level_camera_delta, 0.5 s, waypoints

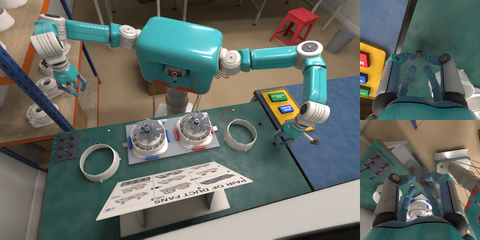R -402 590 508, 0 100 0, 93 0 37, 29, tips 0 -21 123, 21 0 123, 0 21 123, -21 0 123. L 515 703 365, 0 100 -1, -11 -1 -99, 27, tips 0 20 123, 21 0 123, 0 -20 123, -20 0 123. Base. Camera 764, 5 84 54, 100 -6 0

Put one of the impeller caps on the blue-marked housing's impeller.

R500500500500500500501t500501500i500500500m500500500r500500500 L500545505t500501500i501500500m500499500r499500500 B500500500
